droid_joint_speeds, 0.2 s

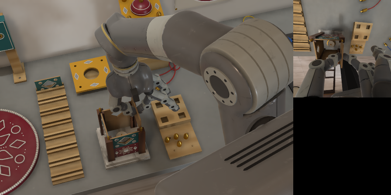R joints -30 10 -22 121 -19 63 95, 465 49 999, -6 -10 -99, -21 -97 11, 0, tips 0 -12 175, 30 95 176, 0 9 177, -30 99 175. Torso joints 739. Base. Camera -81 334 1931, 50 -29 -82, -49 -87 1

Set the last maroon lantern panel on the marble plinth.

[-0.02, 0.13, 0.02, 0.22, 0.12, -0.53, 0.26, 1.00, 0.000, 0.000, 0.000, 0.000, 0.000, 0.000, 0.000, 0.000, 0.000, 0.000, 0.000, 0.000, 0.000, 0.000, 0.000, 0.00]
